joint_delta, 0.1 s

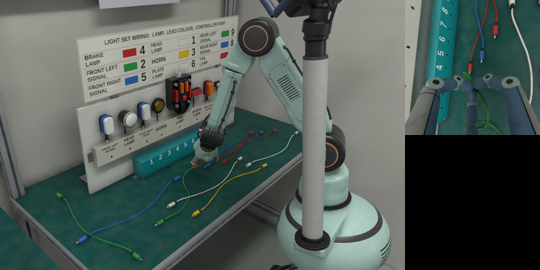R joints -17 23 134 -106 39 -28, 430 -6 85, 51 -44 -74, -62 40 -67, 2, tips 0 -7 129, 9 4 132, -10 4 132. Torso joints 254. Base. Camera -292 937 774, 54 -71 -44, -79 -62 2

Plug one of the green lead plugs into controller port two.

R500524490361499495498t500503499i491496493m509496493
